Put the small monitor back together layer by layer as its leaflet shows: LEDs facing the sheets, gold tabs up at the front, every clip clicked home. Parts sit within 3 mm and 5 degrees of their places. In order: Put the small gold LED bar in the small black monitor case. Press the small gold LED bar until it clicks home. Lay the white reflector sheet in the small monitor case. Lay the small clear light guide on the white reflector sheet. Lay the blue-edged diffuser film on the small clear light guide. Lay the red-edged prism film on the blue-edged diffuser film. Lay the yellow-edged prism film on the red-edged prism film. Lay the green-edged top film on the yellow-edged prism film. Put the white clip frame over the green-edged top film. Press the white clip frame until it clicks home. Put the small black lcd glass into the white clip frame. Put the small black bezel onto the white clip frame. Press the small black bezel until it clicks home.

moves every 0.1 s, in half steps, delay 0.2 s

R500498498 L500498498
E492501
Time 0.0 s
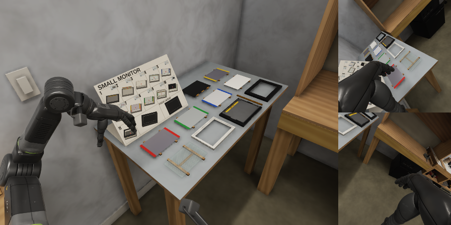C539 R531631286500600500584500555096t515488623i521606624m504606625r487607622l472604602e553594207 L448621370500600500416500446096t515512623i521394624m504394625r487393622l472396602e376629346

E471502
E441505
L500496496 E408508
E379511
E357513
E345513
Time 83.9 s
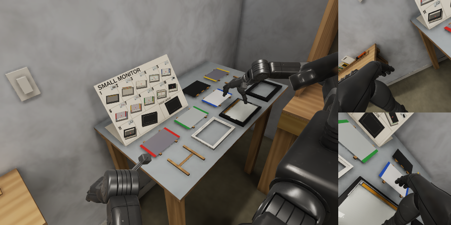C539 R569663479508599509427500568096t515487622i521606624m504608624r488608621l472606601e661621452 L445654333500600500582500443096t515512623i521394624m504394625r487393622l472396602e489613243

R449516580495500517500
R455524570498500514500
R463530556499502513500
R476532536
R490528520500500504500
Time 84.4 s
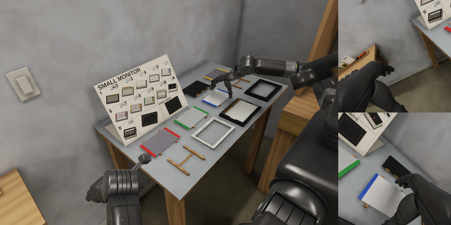C539 R556667497496600505427494568096t515487622i521607624m504608624r488608621l472606601e652625456 L445654333500600500582500443096t515512623i521394624m504394625r487393622l472396602e489613243

R498518506
hold
hold
hold
hold
hold
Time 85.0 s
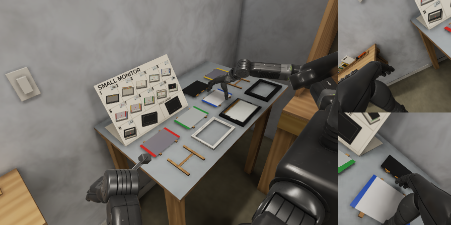C539 R554671499494600505427492568096t515487622i521607624m504608624r488608621l472606601e650626456 L445654333500600500582500443096t515512623i521394624m504394625r487393622l472396602e489613243

R503498499
hold
R503498499
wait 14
R502502501
R502508501499502502500
R500510500
R500510500
R500508500
R502510501
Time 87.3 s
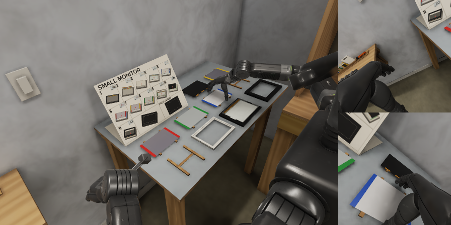C539 R554673500493600504428492569096t515487622i521607624m504608624r488608621l472606601e650627456 L445654333500600500582500443096t515512623i521394624m504394625r487393622l472396602e489613243

R503508499
R503506499
R501502498
R500502500
hold
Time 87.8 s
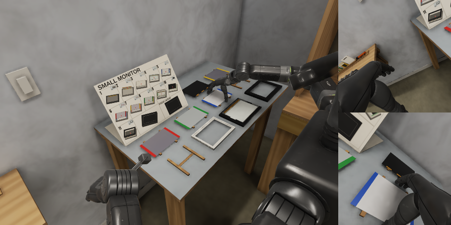C539 R554676500493600504428492569096t515487622i521607624m504608624r488608621l472606601e650628456 L445654333500600500582500443096t515512623i521394624m504394625r487393622l472396602e489613243

R503502499
hold
R503502499t501500500
R500498500
hold
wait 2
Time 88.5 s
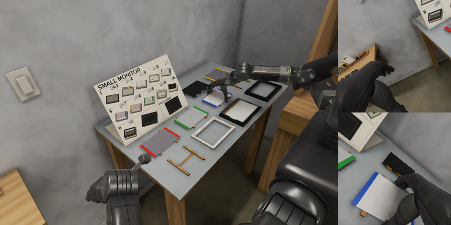C539 R554676500493600504428492569096t515487622i521607624m504608624r488608621l472606601e650628456 L445654333500600500582500443096t515512623i521394624m504394625r487393622l472396602e489613243

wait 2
R503498499500500500500t500504502i500495502m500495501r500495501l500495503
Rt500510502i500490502m500490501r500489501l500491505
Rt500510502i500489501m500490501r500489501l501491505
Rt500507501i500496500m500495500r500495500l501494503
Rt500506502i500500501m500500501r500497500l500498501
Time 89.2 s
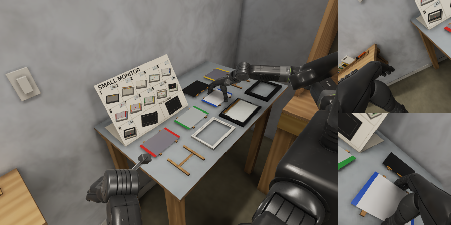C539 R554675500493600504428492569093t515492623i521599625m504600625r488598622l472598606e650628456 L445654333500600500582500443096t515512623i521394624m504394625r487393622l472396602e489613243

Rt500504501m500501500
Rt500506501i500498500m500498500r500496500l500499501
hold
hold
hold
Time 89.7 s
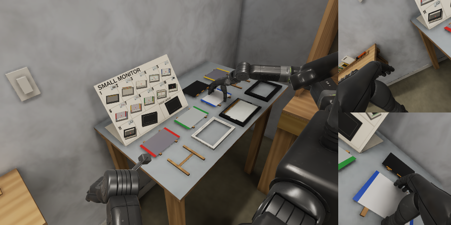C539 R554675500493600504428492569088t515496624i521598625m504600625r488593622l472595607e650628456 L445654333500600500582500443096t515512623i521394624m504394625r487393622l472396602e489613243

hold
R500502500502500501500
R500500500503500503500
R503498499505500504500
R503496499505500504500
R502492501503500503500
R500486500
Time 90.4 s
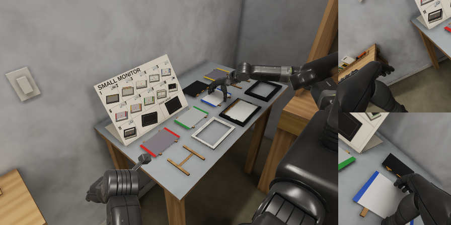C539 R554675499491599506428490569088t515496624i521597625m504600625r488593622l472595607e651628456 L445654333500600500582500443096t515512623i521394624m504394625r487393622l472396602e489613243

R500478500
R501472498
R503466499
R503464499
R500474500
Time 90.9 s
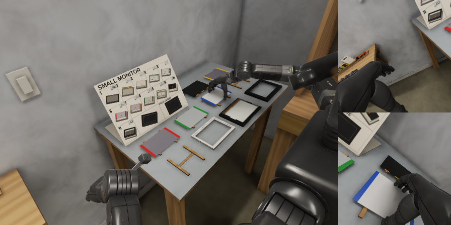C539 R554671500490599507428488569087t515496625i521597625m504600625r488593622l472595607e652627456 L445654333500600500582500443096t515512623i521394624m504394625r487393622l472396602e489613243

R500488500
hold
hold
R513490484
R527482466499500497500
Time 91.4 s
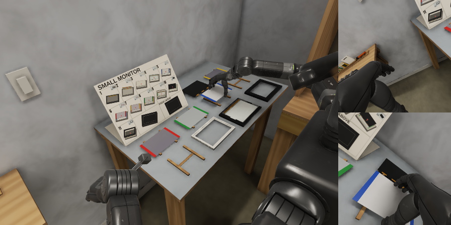C539 R554667500490599507428488569087t515496625i521597625m504600625r488593622l472595607e652626456 L445654333500600500582500443096t515512623i521394624m504394625r487393622l472396602e489613243

R544478442497498497500
R554480427496498494500
R562486420496498494500
R563492418495498491500
R563500418495496491500
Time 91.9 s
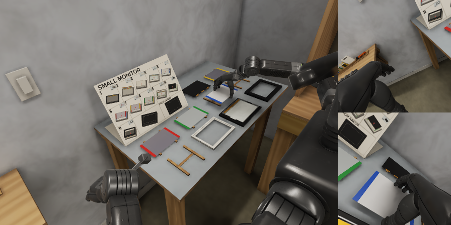C539 R563663488493600506428491568087t515496625i521597625m504600625r488593622l472595607e663624452 L445654333500600500582500443096t515512623i521394624m504394625r487393622l472396602e489613243

R560504419495496491500
R554510427494498493500
R545514439496500494500
R533520457
R520522474497498497500
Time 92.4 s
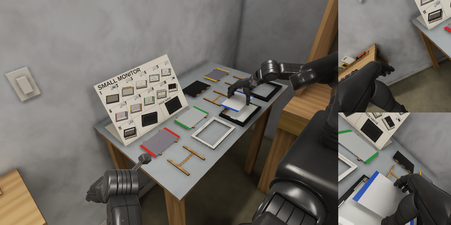C539 R579665467499600502426498567087t515496625i521597625m504600625r488593622l472595607e676622444 L445654333500600500582500443096t515512623i521394624m504394625r487393622l472396602e489613243

R509516489
hold
hold
hold
hold
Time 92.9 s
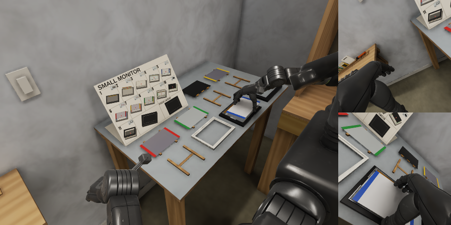C539 R582668464501600501425500567087t515496625i521597625m504600625r488593622l472595607e679622442 L445654333500600500582500443096t515512623i521394624m504394625r487393622l472396602e489613243

hold
R497498501
hold
R499500502
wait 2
R500498500
R500504500
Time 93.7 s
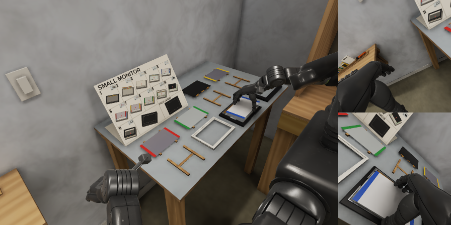C539 R582668464501600501425500567087t515496625i521597625m504600625r488593622l472595607e679622442 L445654333500600500582500443096t515512623i521394624m504394625r487393622l472396602e489613243

R498512499502502501500
R498518499
R498516499
R500512500t499504500
R502506501
R500502500
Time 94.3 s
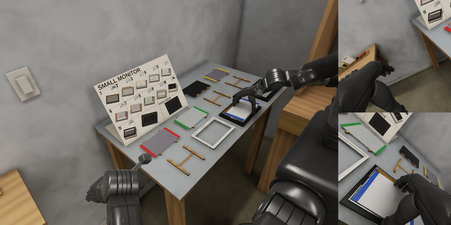C539 R581671464501600502426499567087t515497624i521597625m504600625r488593622l472595607e678623442 L445654333500600500582500443096t515512623i521394624m504394625r487393622l472396602e489613243

R496500500
R494500500
R494500500
R496500500
hold
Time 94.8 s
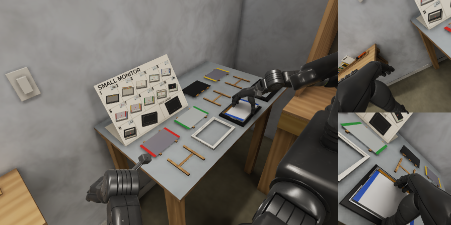C539 R580672464501600502426499567087t514496624i521597625m504600625r488593622l472595607e678623443 L445654333500600500582500443096t515512623i521394624m504394625r487393622l472396602e489613243

R498498499t501503501r500501500
Rt501500501i500502500m500499500r500504500l500503499
Rt501497500i500504500m500501500r500508500l500506497
R500500500t501496500i500504500m500502500r500508500l500506497
Rt501496500i500503500
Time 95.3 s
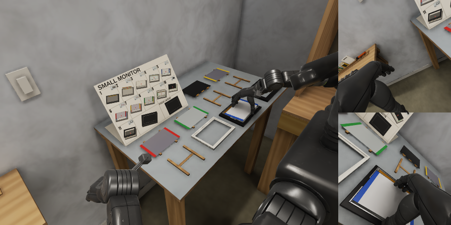C539 R580672464501600502426499567091t514494624i521601625m504601625r488599622l473598606e677623443 L445654333500600500582500443096t515512623i521394624m504394625r487393622l472396602e489613243

hold
R502498501
R500492500
R500484500
R500478500
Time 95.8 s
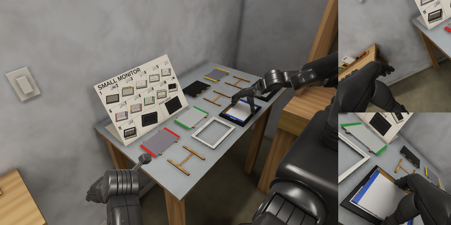C539 R580671464501600502426499567096t515491624i521602625m504602625r488602622l473600605e677623443 L445654333500600500582500443096t515512623i521394624m504394625r487393622l472396602e489613243

R500474500t500498499i500502499m500503500r500503500l499503498
R500470500
R500476500m500502500
Rt500499500i500503499
hold
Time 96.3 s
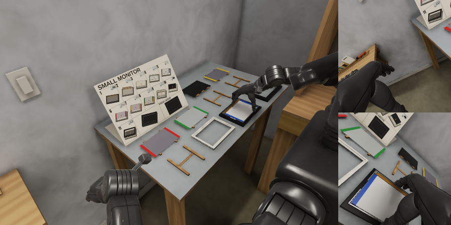C539 R580665464501600502426499567096t515489623i521600626m504605625r488605622l472600605e677622443 L445654333500600500582500443096t515512623i521394624m504394625r487393622l472396602e489613243

hold
hold
R474496489t500498499i500506498m500503499r500503499l500505497
R447492478e448500537
R415490464
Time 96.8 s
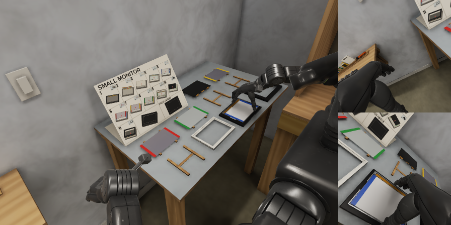C539 R579665463501600502426499567096t515489623i521603625m504605625r488606622l473600605e676623444 L446654333500600500582500443096t515512623i521394624m504394625r487393622l472396602e489613243

R400490458501500503500l499504498
R392494452l499504498
R392494452501500503500
R392496452501500503500
R392498452501502503500e373500523
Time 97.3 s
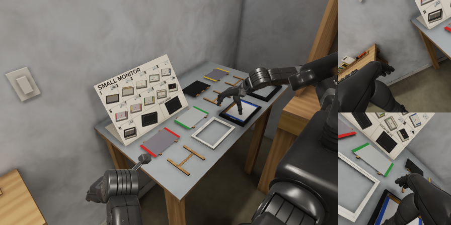C539 R552663451499600502426498567096t515487622i521607624m504608624r487608621l472605602e650624457 L445654333500600500582500443096t515512623i521394624m504394625r487393622l472396602e489614243

R392500452501502503500e374498512
R392498452e373498503
R395500451500500504500e378504492
R395502451502500505500e381504483
R394502453e385502475
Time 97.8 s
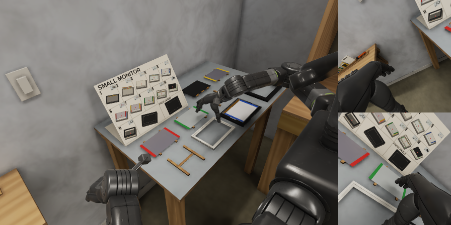C539 R525663439497600503427496568096t515487622i521607624m504608624r487608621l472605602e618624459 L445654333500600500582500443096t515512623i521394624m504394625r487393622l472396602e489613243

R394504453501500503500e386504467
R396504454500502504500e390504458
R395506451e396504452
R396512452502500505500e400504445
R396514454e404506440
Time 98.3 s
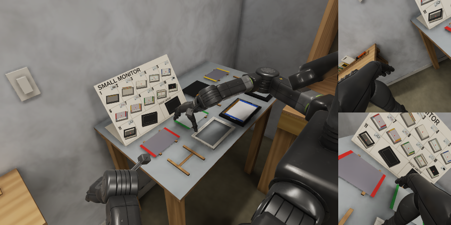C539 R500665428496600503427495568096t515487622i521607624m504608624r488608621l472605602e590625449 L445654333500600500582500443096t515512623i521394624m504394625r487393622l472396602e489613243

R407516459e417508439
R420520464e429510442
R444522474501502503500
R467524486
R485514494
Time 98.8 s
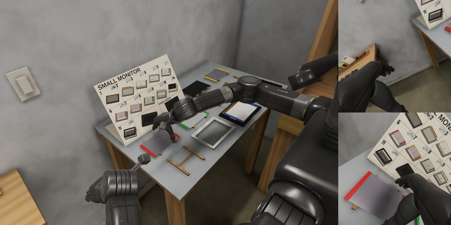C539 R478670418495600504427493569096t515487622i521607624m504608624r488608621l472605602e570627435 L445654333500600500582500443096t515512623i521394624m504394625r487393622l472396602e489613243

hold
hold
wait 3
R504498502
R506498500
hold
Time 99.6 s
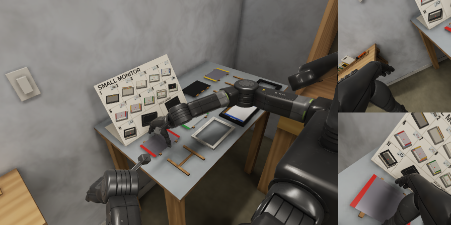C539 R476672417494600505428492569096t515487622i521607624m504608624r488608621l472605602e569628433 L445654333500600500582500443096t515512623i521394624m504394625r487393622l472396602e489613243

hold
hold
R502500501
R500504500
R500508500
R502508501
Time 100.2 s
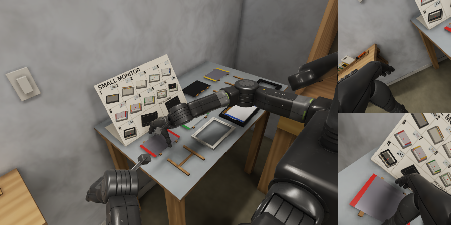C539 R476673417494600504428492569096t515487622i521607624m504608624r488608621l472605602e569628433 L445654333500600500582500443096t515512623i521394624m504394625r487393622l472396602e489613243

R502508501
R502506501
R502506501
R503504499
R503504499
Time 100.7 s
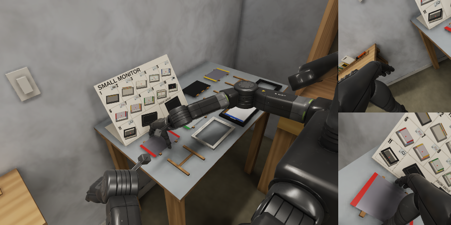C539 R476675417494600505428492569096t515487622i521607624m504608624r488608621l472605602e569630433 L445654333500600500582500443096t515512623i521394624m504394625r487393622l472396602e489613243

R503504499
hold
R503498499
hold
hold
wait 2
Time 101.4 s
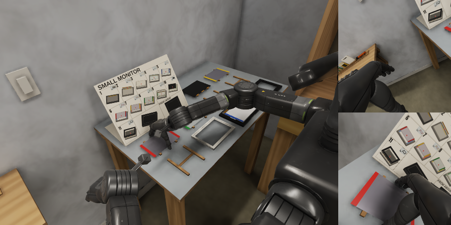C539 R476676417494600504428492569096t515487622i521607624m504608624r488608621l472605602e569630433 L445654333500600500582500443096t515512623i521394624m504394625r487393622l472396602e489613243

R504498502
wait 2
R503496499i500498501l500498501
Rt500505502i500492502m500494501r500494501l500494503
Rt500511502i500488502m500489501r500489501l500492504
Ri500493501r500489501l500495503
Rt500497499i500501500r500495500
Rt500504501i500499500m501500500r500496500l500497501
Rt500505501
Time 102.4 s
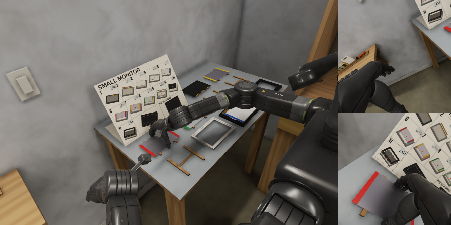C539 R476675417493600505428492569091t515493624i521599626m504599625r488597622l472598606e569630433 L445654333500600500582500443096t515512623i521394624m504394625r487393622l472396602e489613243

Rt500508501i500497500m500499500r500497500l500498501
Rl500499501
Rt500505501i500497500
Rt500505501m500497500r500498500l500498501
hold
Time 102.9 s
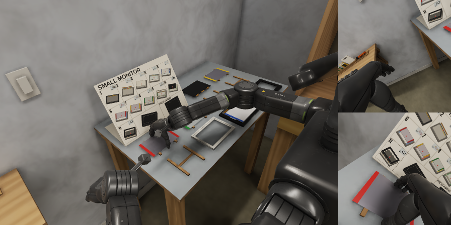C539 R476675417493600505428492569088t515495624i521597625m504599625r488592622l472593608e569630433 L445654333500600500582500443096t515512623i521394624m504394625r487393622l472396602e489613243

hold
R504498502501500503500
R504498502503500503500
R504496502505500504500
R503492499505500504500
R502488501
R502482501
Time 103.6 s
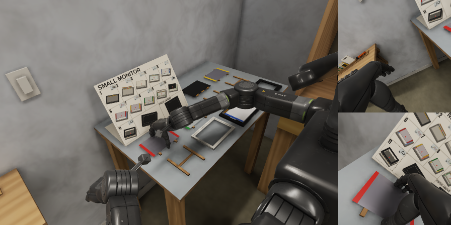C539 R476675417492599506428489569088t515495624i521596625m504599625r488592622l472593608e569630434 L445654333500600500582500443096t515512623i521394624m504394625r487393622l472396602e489613243

R504476502
R504470500
R503464499
R503464499
hold
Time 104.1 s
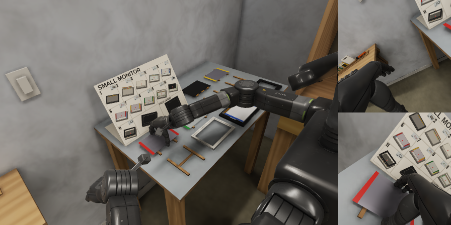C539 R476670417491599507428488569087t515495624i521596625m504600625r488592622l472593608e569627434 L445654333500600500582500443096t515512623i521394624m504394625r487393622l472396602e489613243

hold
R502498501
hold
R504496502
R521492507
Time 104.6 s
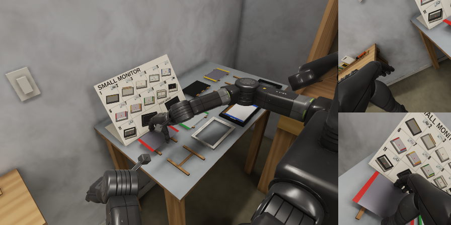C539 R476667417491599507428488568087t515495624i521596625m504600625r488592622l472593608e569626434 L445654333500600500582500443096t515512623i521394624m504394625r487393622l472396602e489613243

R546486519
R576484532498500499500t498505501e560492553
R598484541e577490560
R609486546499498497500e589494561
R611490546497498497500e597498558
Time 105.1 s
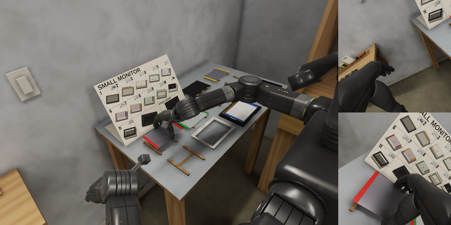C539 R488664423491599507428489569087t514496624i521596625m504600625r488592622l472593608e580625443 L445654333500600500582500443096t515512623i521394624m504394625r487393622l472396602e489613243

R612494547498500495500t501504501m501496501e598500550
R612494547498500495500e603498543
R612494547498500495500e608498537
R612496547498498495500e613498530
R612496547498500495500e617498521
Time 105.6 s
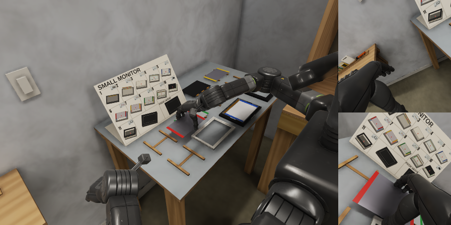C539 R513663434493600506427491568087t515496625i521596625m505600625r488592622l472593608e606625456 L445654333500600500582500443096t515512623i521394624m504394625r487393622l472396602e489613243

R611496546498500495500e620496514
R612500547498500495500e622496504
R612500549497498497500e629498493
R612500549497498497500e629496483
R612502547497500497500e631494473
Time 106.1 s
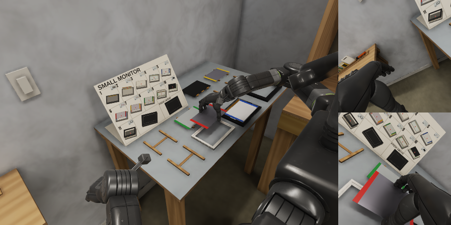C539 R540663446497600504427495568087t515496625i521596625m505600625r488592622l472593608e636624459 L445654333500600500582500443096t515512623i521394624m504394625r487393622l472396602e489613243

R611506546498500495500
R610504548
R604510546497500497500
R592510539
R572516530499500497500
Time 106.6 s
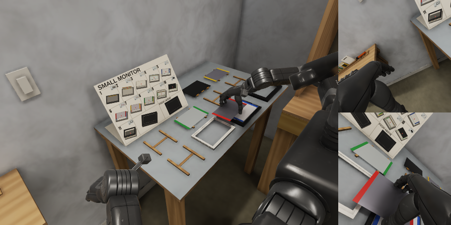C539 R568664458499600502426498568087t515496625i521596625m505600625r488592622l472593608e667623449 L445654333500600500582500443096t515512623i521394624m504394625r487393622l472396602e489613243

R550516521
R528514512
Rt501504501m499496500
hold
hold
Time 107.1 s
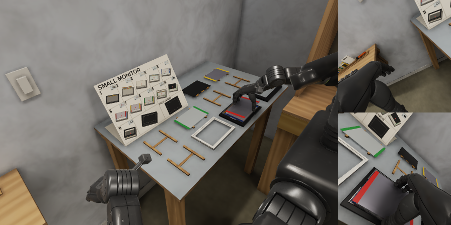C539 R582667464501600501426499567087t515496625i521596625m504600625r488592622l472593608e679622442 L445654333500600500582500443096t515512623i521394624m504394625r487393622l472396602e489613243

hold
hold
R497500501
hold
hold
hold
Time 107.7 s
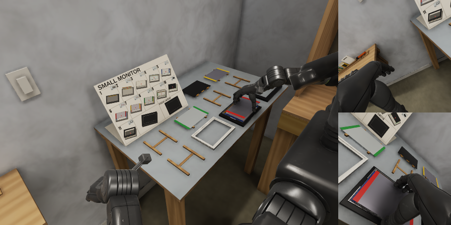C539 R581668464501600501426499568087t516496625i521595625m503600625r488592622l472593608e678622442 L445654333500600500582500443096t515512623i521394624m504394625r487393622l472396602e489613243

R500508500502498496500
R500516500502498494500t499504500m501497500
R500518500
R500514500
R500508500
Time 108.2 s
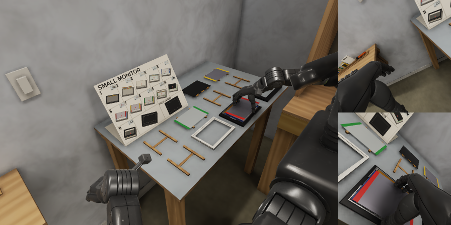C539 R581671464503600502426501567087t515496624i521596625m504600625r488592622l472593608e677623443 L445654333500600500582500443096t515512623i521394624m504394625r487393622l472396602e489613243

R500504500
R498502499
R494500500
R492500499
R494500500
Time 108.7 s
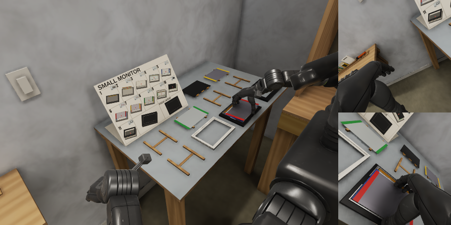C539 R581671464503600503426500567087t515496624i521596625m504600625r488592622l472593608e677623443 L445654333500600500582500443096t515512623i521394624m504394625r487393622l472396602e489613243

R496500498
Rt500504501i500499501m500496500
Rt500502501i500501501m500497500r500503500l500502499
Rt500499500i500503500m500499500r500507500l500505498
Rt500496500i500505500m500503500r500509500l500507497
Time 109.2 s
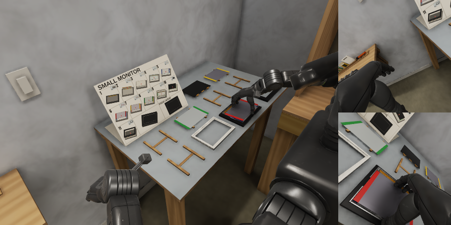C539 R580672464503600502426501567085t515496625i521596626m504598625r488592622l472593608e676623444 L445654333500600500582500443096t515512623i521394624m504394625r487393622l472396602e489613243

Rr500507500l500507497
Ri500502500
hold
R502494501
R500488500
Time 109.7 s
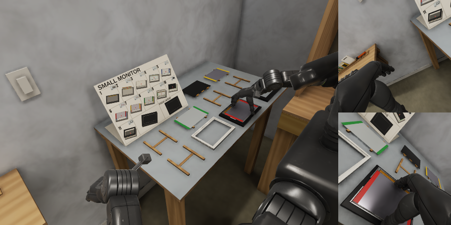C539 R580672464503600503426501567093t515493624i521601626m504601625r488602622l472600605e676623444 L445654333500600500582500443096t515512623i521394624m504394625r487393622l472396602e489613243

R500480500
R500476500t500498499i500502499m500503500r500502500l500503499
R500472500
R502472501m500502500
R500480500
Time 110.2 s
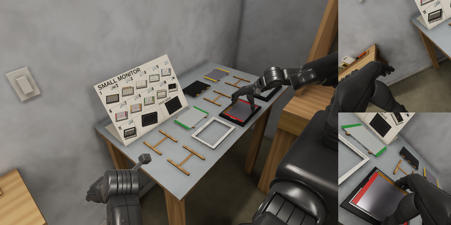C539 R580666464503600503426501567095t515491624i521599626m504603625r488603622l472602603e676622444 L445654333500600500582500443096t515512623i521394624m504394625r487393622l472396602e489613243

hold
hold
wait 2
B501499500
B507493501
B517483502
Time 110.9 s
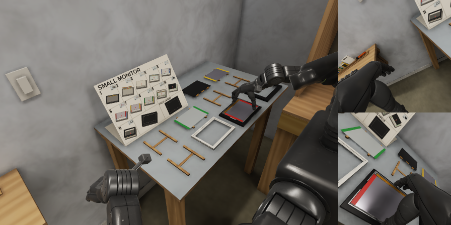C539 R580665464503600503426501567096t515491623i521599626m504604625r488603622l472603603e676622444 L445654333500600500582500443096t515512623i521394624m504394625r487393622l472396602e489613244

R501502507500500500500 B528472503
B535466504
B537464505
R499500502 B532469504
B522479503
